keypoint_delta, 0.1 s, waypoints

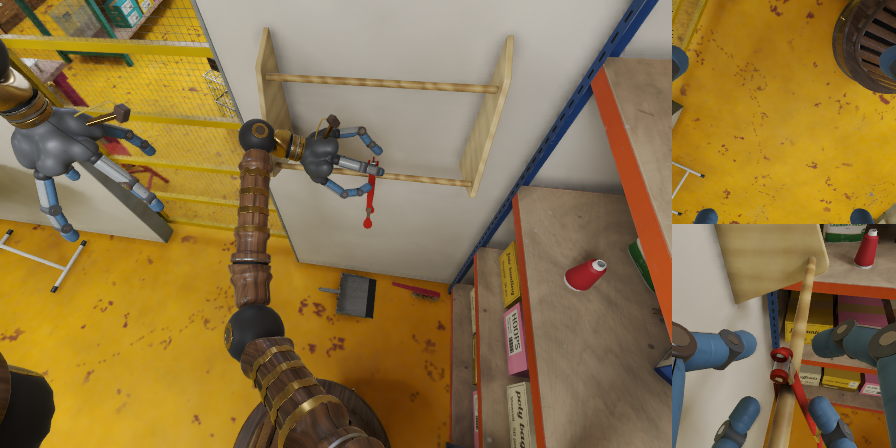R 42 642 544, 90 44 1, -31 65 -70, 70, tips 0 -45 179, 45 0 179, 0 45 179, -45 0 179. L -477 489 394, 0 100 0, 92 0 -39, 195, tips 0 110 179, 110 0 179, 0 -110 179, -110 0 179. Camera 811, -6 86 51, 100 7 0

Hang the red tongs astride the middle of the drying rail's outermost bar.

R500483500t500501500i500500500m500501500r501500500 L500501501
